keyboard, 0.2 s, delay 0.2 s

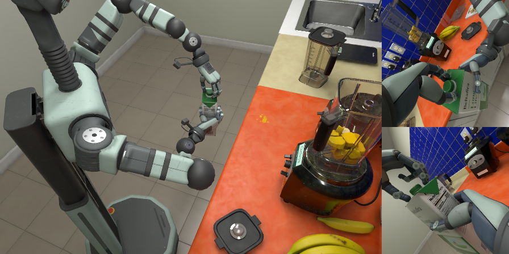R 27 790 832, 0 -6 100, 100 2 1, 58, tips 12 6 106, 17 80 107, 2 74 106, -11 76 102. L 28 711 841, -2 100 0, -72 -1 70, 37, tips 13 -14 104, 20 -64 105, 5 -64 105, -8 -34 55. Camera 955, -5 73 68, 100 6 0

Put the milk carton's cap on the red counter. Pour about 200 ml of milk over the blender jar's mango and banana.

R> x15 thumb 2 1 0 index -1 -1 0 L> w1 e22
